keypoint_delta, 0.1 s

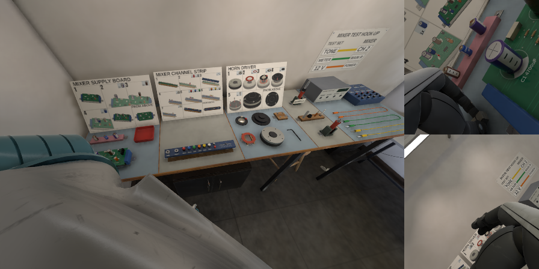R 478 191 82, -82 -10 57, 57 -2 82, 96, tips 15 -12 123, 21 106 124, 4 106 125. L -620 624 371, -22 97 0, -2 0 -100, 1, tips 15 -35 125, 16 -58 126, 6 -44 72. Base. Head 35 50. Camera 639, 0 77 64, 100 0 0

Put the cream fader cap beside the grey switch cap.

L501498500500500504500500495t501489496i502510496m500500497 E500500
